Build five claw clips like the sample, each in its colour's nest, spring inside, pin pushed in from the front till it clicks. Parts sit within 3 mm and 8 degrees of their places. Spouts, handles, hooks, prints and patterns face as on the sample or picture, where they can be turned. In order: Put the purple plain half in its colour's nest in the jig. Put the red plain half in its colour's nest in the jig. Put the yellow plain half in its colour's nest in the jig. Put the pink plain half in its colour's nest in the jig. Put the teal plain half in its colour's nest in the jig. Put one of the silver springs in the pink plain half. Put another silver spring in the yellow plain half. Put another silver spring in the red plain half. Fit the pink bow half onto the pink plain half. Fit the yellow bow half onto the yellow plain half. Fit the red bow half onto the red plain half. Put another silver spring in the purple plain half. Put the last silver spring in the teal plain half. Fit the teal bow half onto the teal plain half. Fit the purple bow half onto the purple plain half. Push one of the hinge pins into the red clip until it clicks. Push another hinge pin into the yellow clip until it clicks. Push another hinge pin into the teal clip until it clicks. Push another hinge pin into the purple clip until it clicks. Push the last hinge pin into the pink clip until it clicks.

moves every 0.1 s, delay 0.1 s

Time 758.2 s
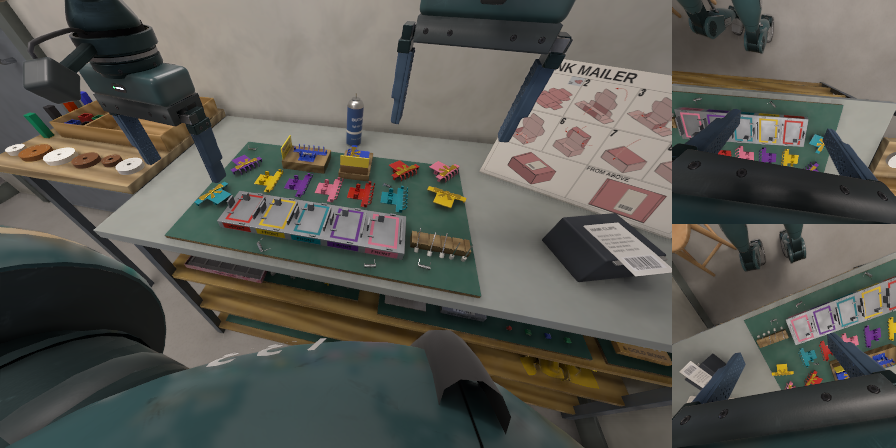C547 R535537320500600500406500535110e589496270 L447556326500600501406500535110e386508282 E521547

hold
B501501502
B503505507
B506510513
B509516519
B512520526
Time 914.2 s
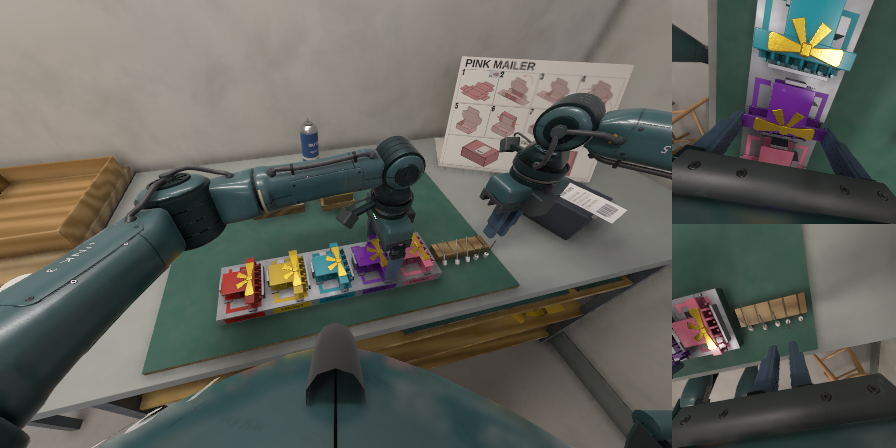C546 R579593331500600500597500524014e626532274 L524608330500600500477500597100e452558309 E500546

hold
L500501500
hold
hold
R495505498501500500500 L500500500500500500510
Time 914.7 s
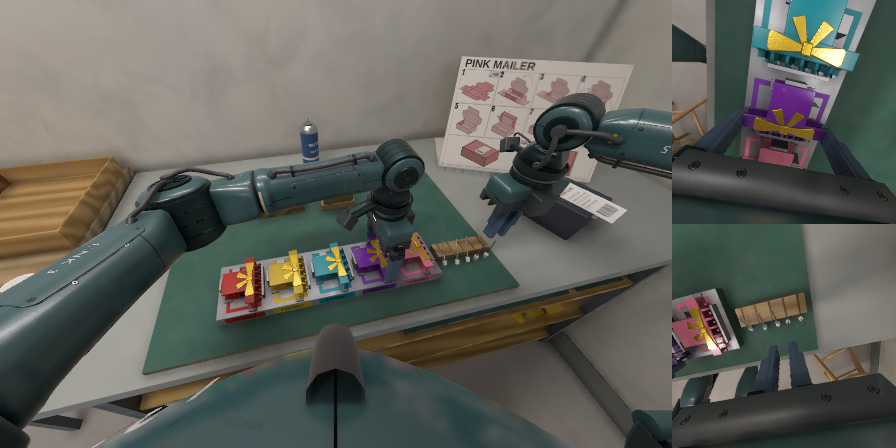C546 R579593332500600500597500524014e626532274 L524609330500600500477500597100e452559309 E500546

R489512495503500501500 L500499500500500500507
R479523492506499501500 L500491500
R472532489508499502500 L499483500
R471536488508499502500 L495481500500503499500
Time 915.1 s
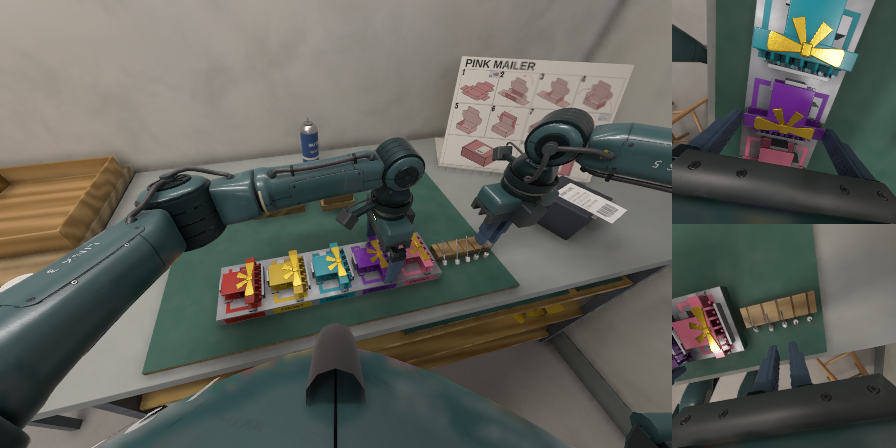C546 R572600329499600506597500525014e626535274 L524606330500600500477500597107e452557309 E500546

R476534490507499502500 L488485500500507498460e484490503
R485526494 L475491500501514495460
R494516497502500501500 L463497500501521492460
R499508499 L453500500500527490460
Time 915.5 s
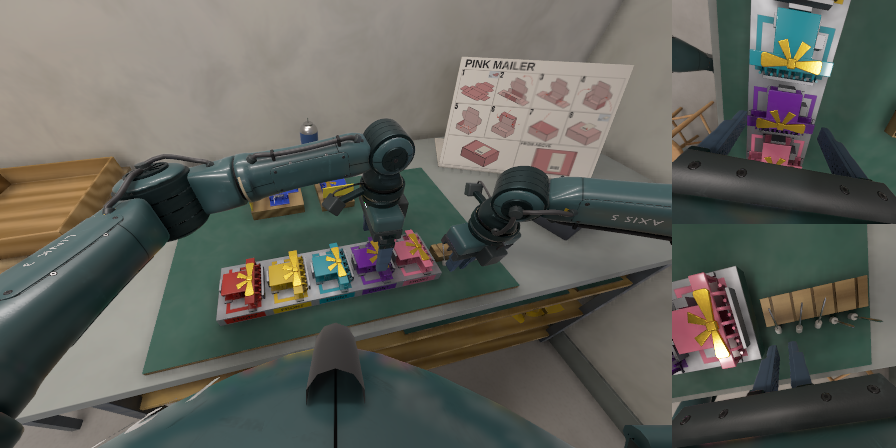C546 R564613325497599514597500525014e625539277 L518601330504600500488500599090e444555310 E500546

R500504500 L447500500498531490460
L444500499497532490460
L443500498496532489460
L442499497495532490460
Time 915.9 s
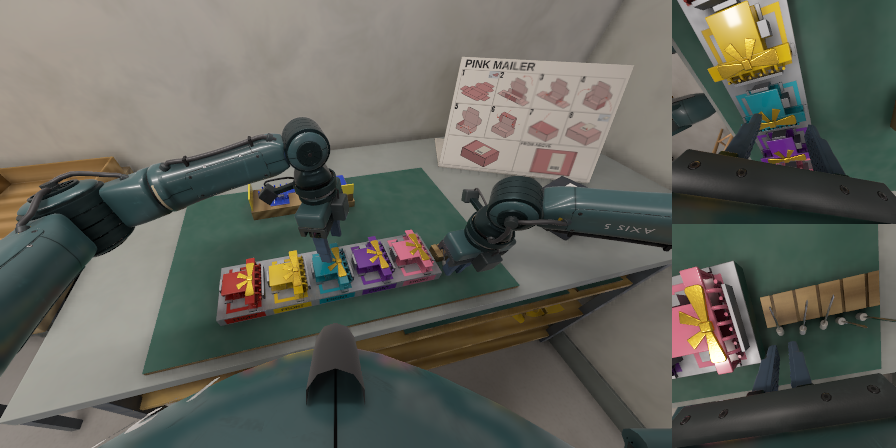C546 R563615325496599515597500525014e625540277 L496601329518598494531501595054e418559304 E500546

L442499497494533491460
L442499497493533492464
L441499497492533492500e477495485
L443499497491532493500e483493489
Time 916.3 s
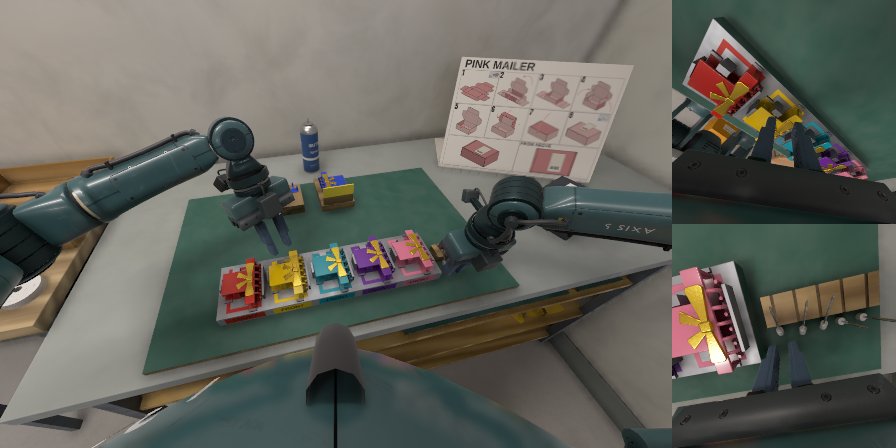C546 R564615325496599515597500525014e625540277 L467601328524593472576500565013e398559293 E500546

L446499497492530495500e489490494
L456501498493524497500e493488497
L467503499495517498500e496487500
L481512499497510499500e499492502
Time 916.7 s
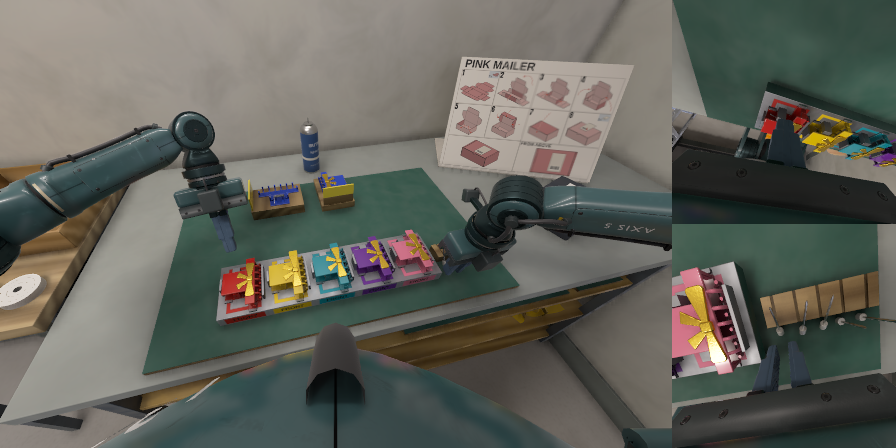C546 R564615325496599515597500525014e625540277 L446601326516587453595500531000e394555291 E500546

L492521500499505500500e501501501
L498521500
L500516500
L500509500
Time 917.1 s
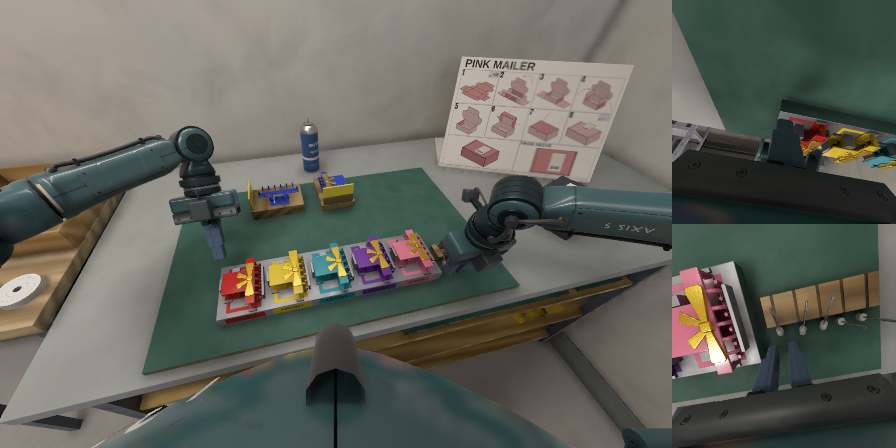C546 R563615325496599515597500525014e625540277 L442608326513586450597500524000e394556291 E500546

hold
hold
hold
R500502502
R499504504501500500500
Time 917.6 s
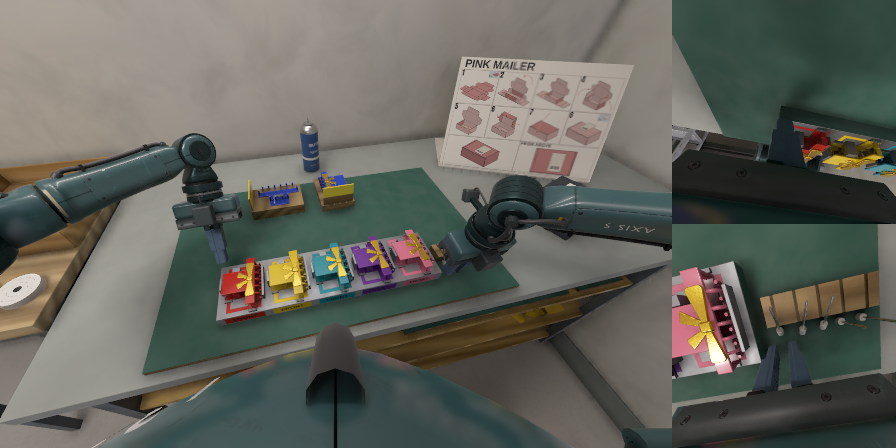C546 R564615325496599515597500525014e625540277 L442610326512586450597500524000e395556291 E500546

R499504506
R498504507
R498503507
R499503505
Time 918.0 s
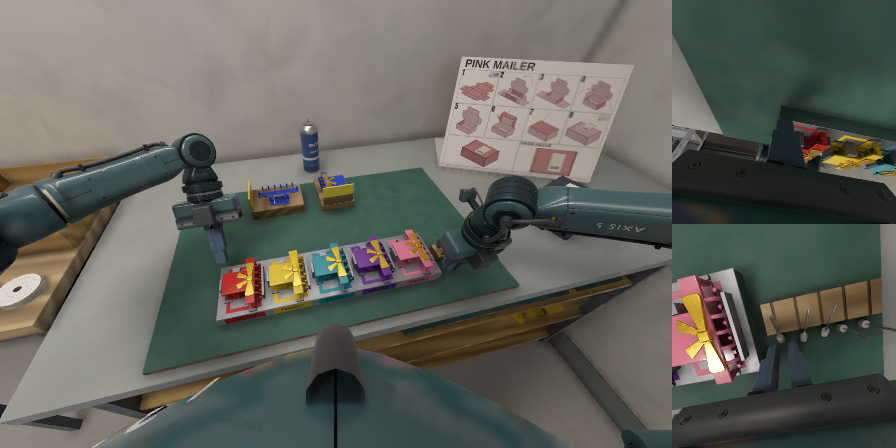C546 R563617328496599516597500525014e624541278 L442610326512586450597500524000e394556291 E500546

R499502504
R499502503
hold
hold
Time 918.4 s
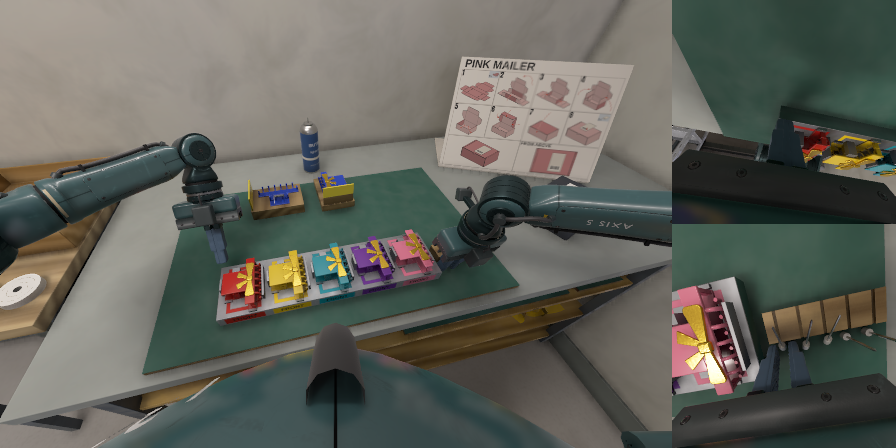C546 R562618330496599516597500525014e623541280 L442610326512586450597500524000e395556290 E500546

R500500500500500500486
hold
hold
hold
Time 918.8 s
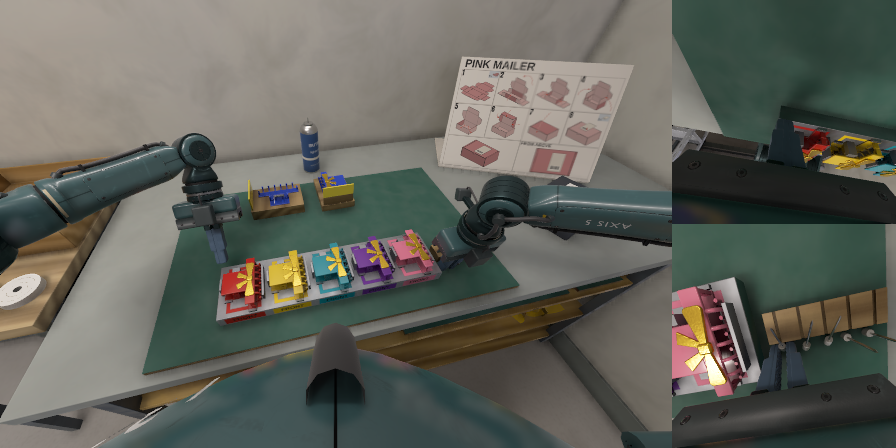C546 R562618330496599516597500525008e623541280 L442610326512586450597500524000e395556291 E500546

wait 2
R502498498498500500500
R503497495496500499500e500495501
R505497491492500498500e498494503 Le500499500
R507498488487500497500
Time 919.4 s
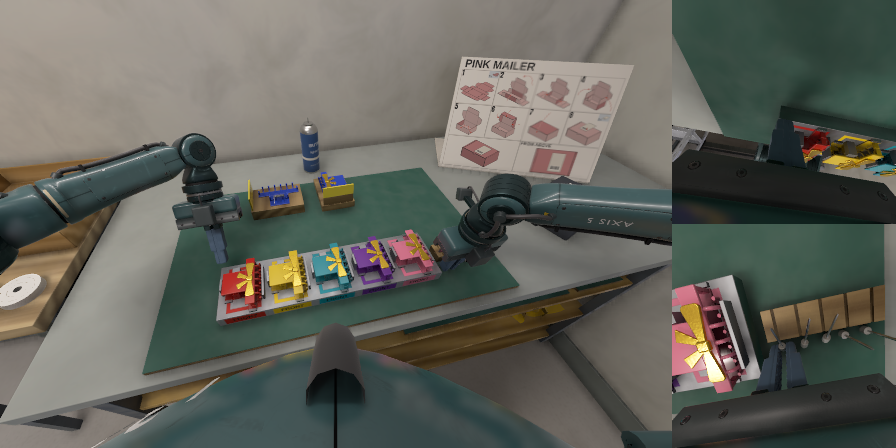C546 R563617329497599513597500525008e623541280 L442610326512586450597500524000e395556291 E500546

R509499485481501495500
R510499484476501494500
R509500484472501493500
R508500485470500492500
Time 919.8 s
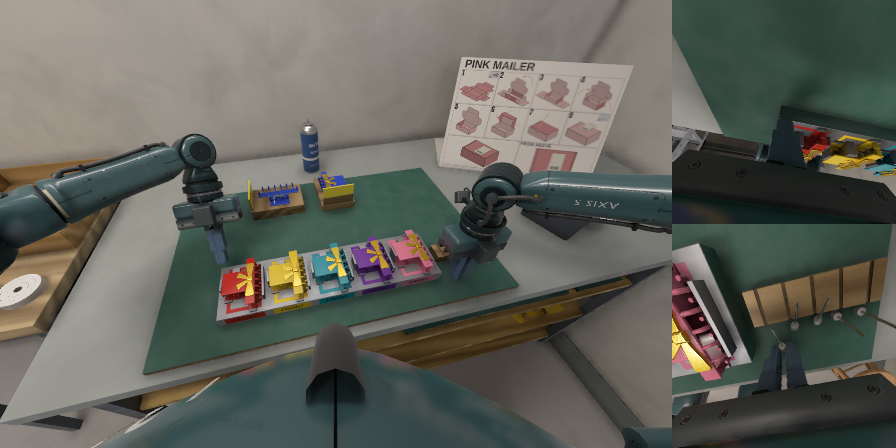C546 R567617323503599486597500524008e619539284 L442610326512586450597500524000e395556291 E500546

R507500488471500492500
R505500491474500493500
R503500495481500495500
R501500497488500497510
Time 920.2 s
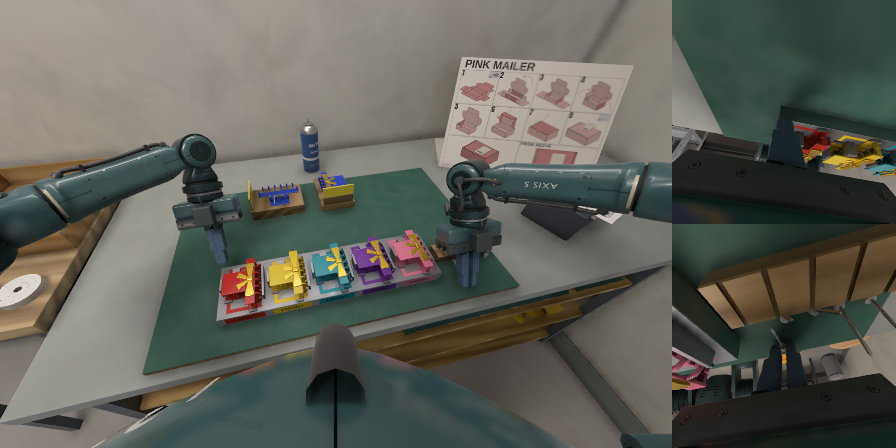C546 R570617317514581443597500524008e606544297 L442610326512586450597500524000e395556291 E500546

R501500499495500499506
hold
hold
hold
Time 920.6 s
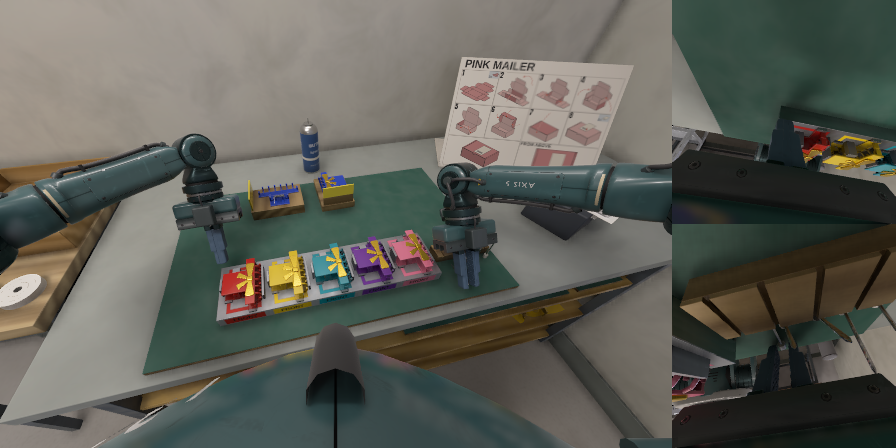C546 R570617316515576437597500524014e605545298 L442610326512586450597500524000e395556291 E500546

R500499500505500501500
R500499500510500502500
R500498499518500504500e523487482
R500499500525500506500
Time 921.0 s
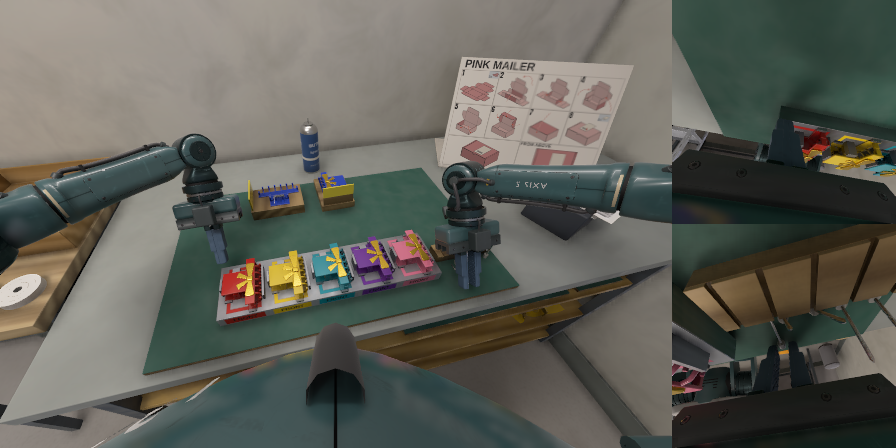C546 R570616316513585450597500524014e611541293 L442610326512586450597500524000e395556290 E500546

R500500500528500507500
R500500500528500507500
R499500500524500507500
R499501500519500506500
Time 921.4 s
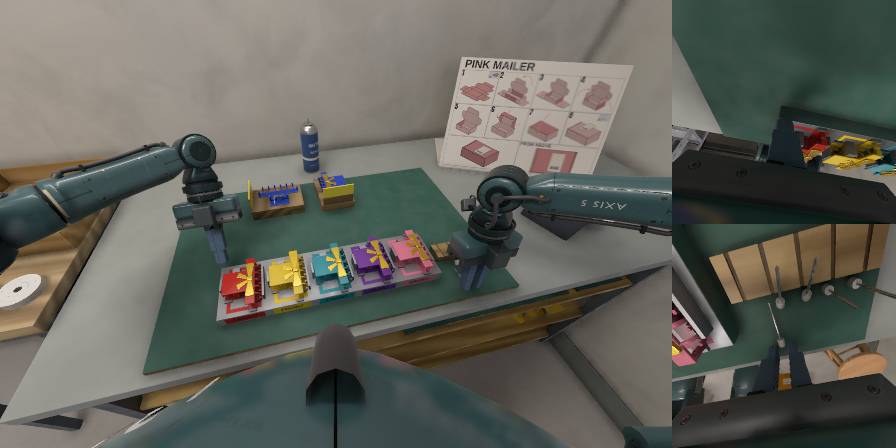C546 R570616316503599488597500524014e624539278 L442610326512586450597500524000e394556291 E500546

R500502500512500503500
R500502500506500501500
hold
hold
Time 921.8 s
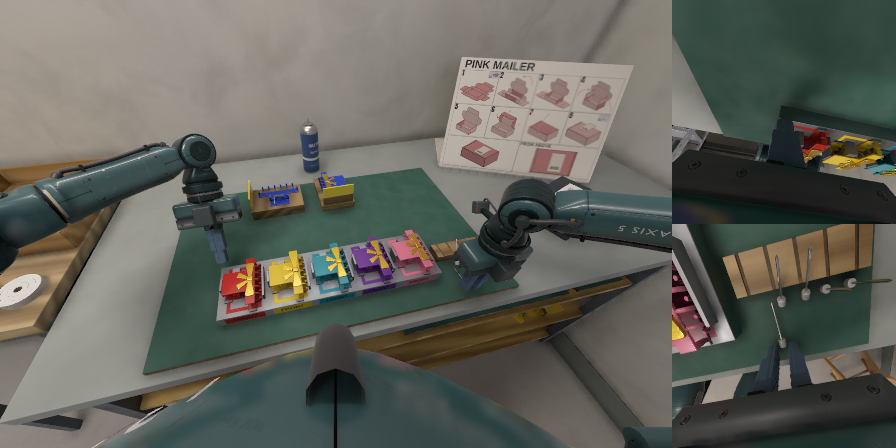C546 R570617317500600500597500524014e627540273 L442610326512586450597500524000e395556291 E500546

R501500500500500500500
hold
R500500500
R500501501500499500500
R500502502500498500500
